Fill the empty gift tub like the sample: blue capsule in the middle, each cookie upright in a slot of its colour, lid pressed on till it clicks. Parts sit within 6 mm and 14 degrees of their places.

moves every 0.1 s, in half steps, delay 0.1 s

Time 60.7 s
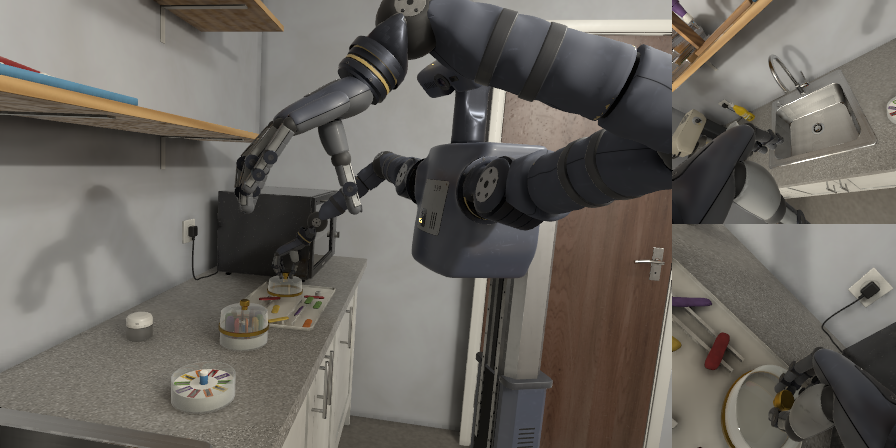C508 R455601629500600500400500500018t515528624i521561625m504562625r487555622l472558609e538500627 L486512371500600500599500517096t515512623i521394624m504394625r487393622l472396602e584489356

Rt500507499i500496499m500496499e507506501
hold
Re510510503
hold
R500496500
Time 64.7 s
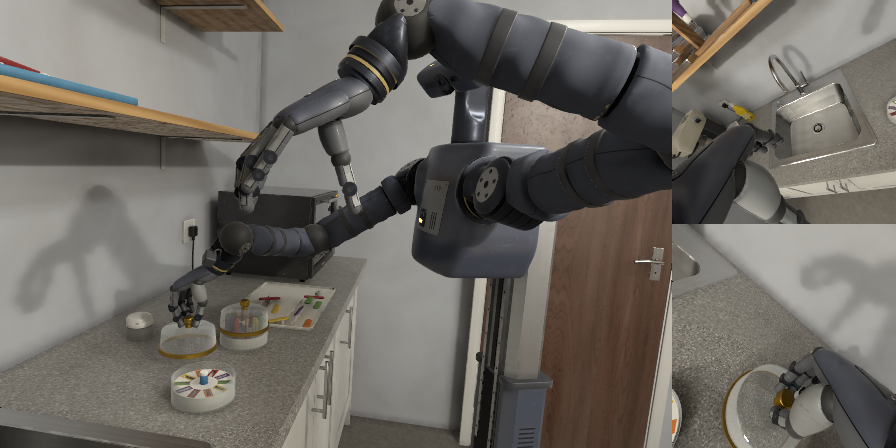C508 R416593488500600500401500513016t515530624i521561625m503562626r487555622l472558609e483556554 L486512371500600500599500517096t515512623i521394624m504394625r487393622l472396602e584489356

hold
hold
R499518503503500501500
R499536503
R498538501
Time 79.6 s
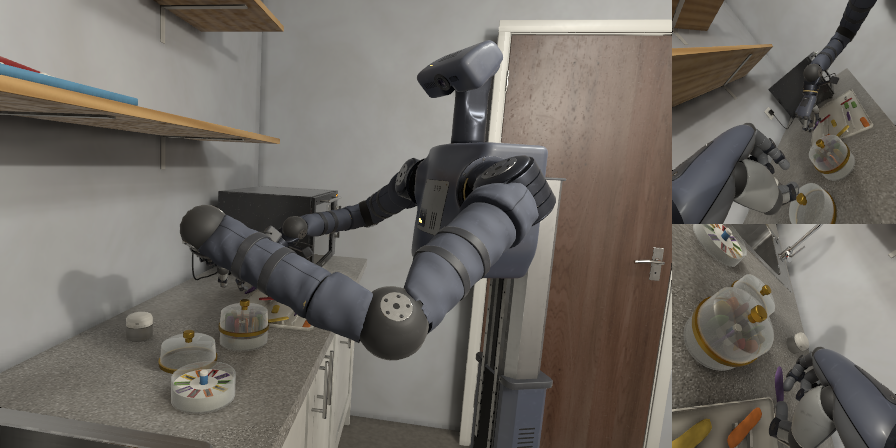C508 R438592548474596511427488432007t518531607i518561609m506544566r490541558l478541553e524541618 L443558461492588548515548414008t515470625i515437626m506457575r490460566l479461560e516552389

R529474396460536471500 L513506544
R529478396463536472500 L522510571501500502500
R531482395463536472500 L528514590
R529484402465534473500 L531516599
R528490409468532474500 L533516599
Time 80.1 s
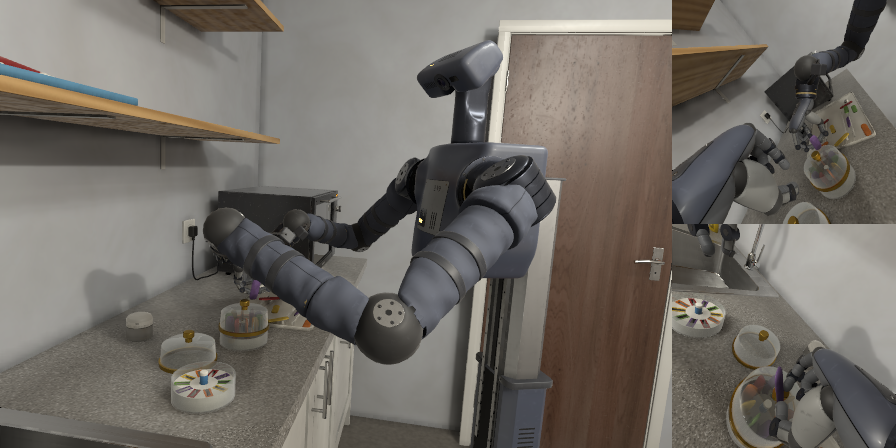C508 R447586518499598480407492465007t518531607i518561609m506545566r490542558l478541553e517559602 L448561478492587548515548414008t515470625i515437626m506457575r490460566l479461560e515556393

R522498426473526481500 L527512582
R515506446480518487500 L520508561
R510506472488510492500 L512504534
R505504491
hold
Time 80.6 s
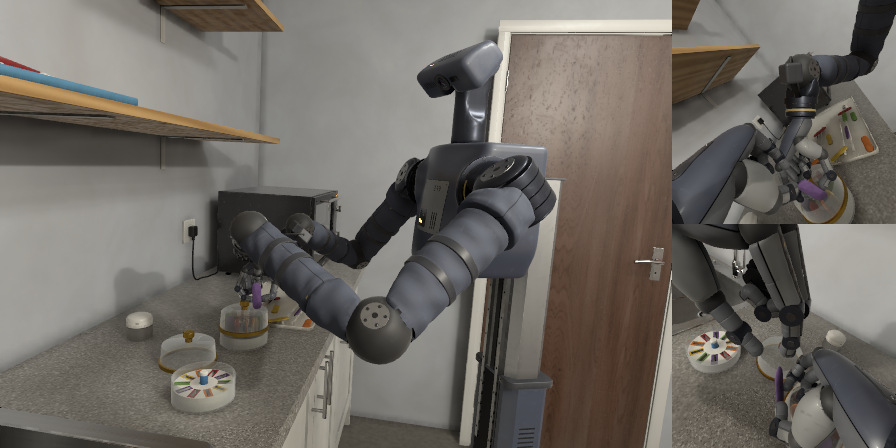C508 R452586503507592462401500483007t518531607i518561609m506545566r490542558l478541553e515571589 L453564495492587548515549414008t515470625i515437626m506457575r490460566l479461560e513560401

hold
hold
L494510507491496493500
Rt499502499 L491522515483492485500e475476508
L490528519480490482500e471474514
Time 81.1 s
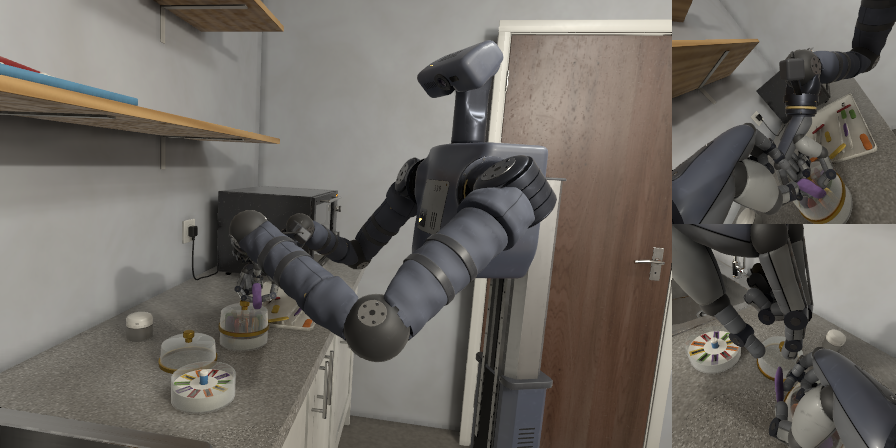C508 R452586503507592462401500483007t518531607i518561609m506545566r490542558l478541553e515571589 L452565496494590544518544412008t515470625i515437626m506457575r490460566l479461560e512559402

L490528517480490482500
L494526513487494488500
L499524509
L504522505
L503514501t500495500i501505500
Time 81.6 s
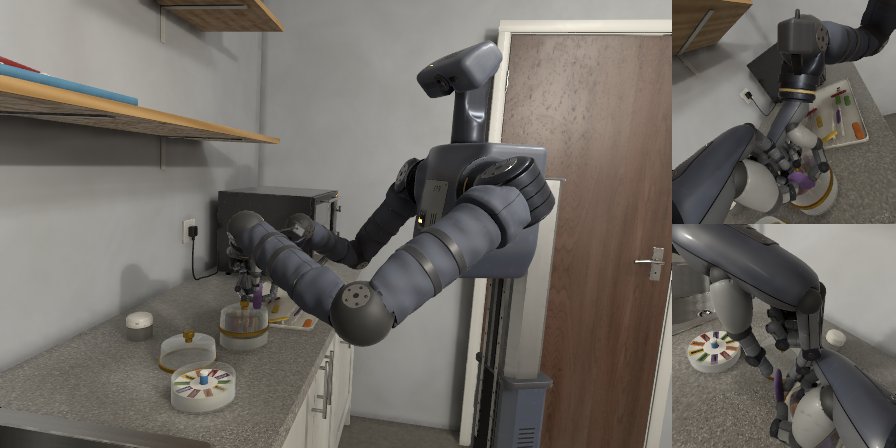C508 R452586503507592462401500483007t517531607i518561609m506545566r490542558l478541553e515571589 L451573499502594533527531409008t515470625i515437626m506457575r490460566l479461560e507555406

L500506500t500494500
Lt500494500i501506500
Lt500495500i501506500
Lt499495500i500505500
Lt499495500i500506500
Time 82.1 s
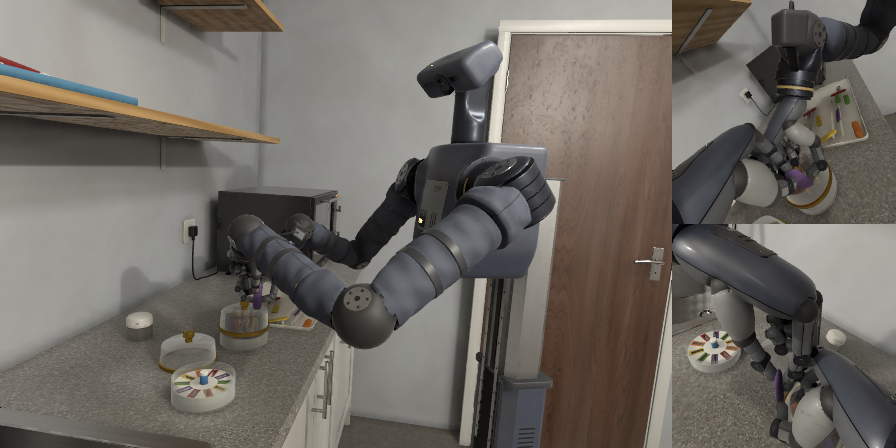C508 R452586503507592461401500483007t517531607i518561609m506545566r490542558l478541553e515571589 L451574499501594533527532409000t515463625i516444626m506457575r490460566l479461560e508556406

Ri501495498 Lt500499499
Rt500501499i500499499 Lt501495498i501506498m500500498r500500499l500500499
Rt500499500i500501500 Lt501493497i501507497m500500497r500500497l500500497
Rt500497500i500503500 Lt501491497i501507497m500500497
Rt500496500i500504500 Lm500500497r500500497
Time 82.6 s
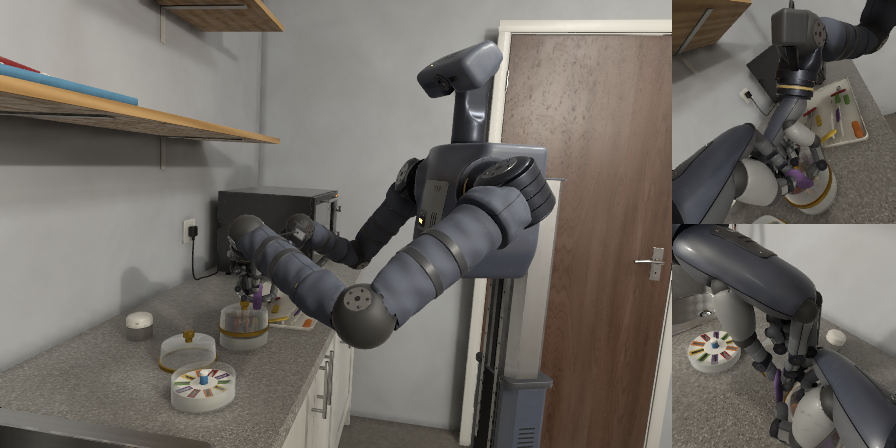C508 R452586503507592461401500483008t517530607i518561608m506545566r490542558l478541553e515571589 L451574499501594533527532409000t515462624i516447626m506457572r490460564l478461558e508556406

Rt500495500i499507500m500499503r500500502l500500502 Lm500500497r500500497l501499498
Rt500498499i499505499m500499505l500500503 Lm500500497l501499498
Rm500500506r501497504l500500503 Lm500500497r500500497l501499498
Rt500500499i500502499m500500505r501498504l500500503 Lm500500497r500499498l500500498
R500496511i500501500m500500504 L500496500
